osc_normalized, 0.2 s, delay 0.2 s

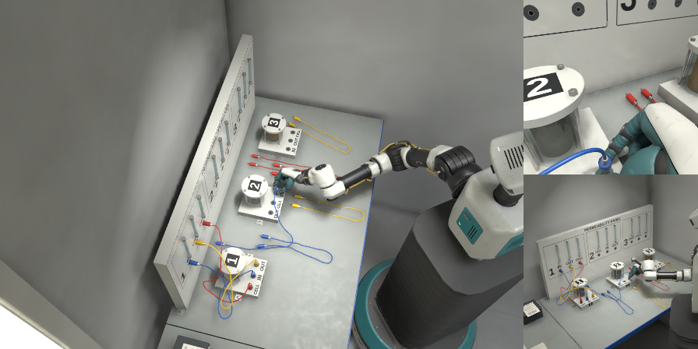R 472 -530 59, 59 5 -81, 15 -99 4, 2, tips 15 35 124, 16 59 125, 7 45 62, -10 43 56, -22 42 51. Base. Camera 907 374 1762, -20 -49 -85, -92 40 -1

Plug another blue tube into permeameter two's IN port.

[-0.002, 0.001, -0.023, 0.000, 0.000, 0.000, 1.00, 0.005, 0.030, -0.018, 0.009, -0.031, -0.021, 0.000, 0.000, 0.000, 0.000, 0.000, 0.000, 0.000, 0.000, 0.000, 0.000, 0.000, 0.000]
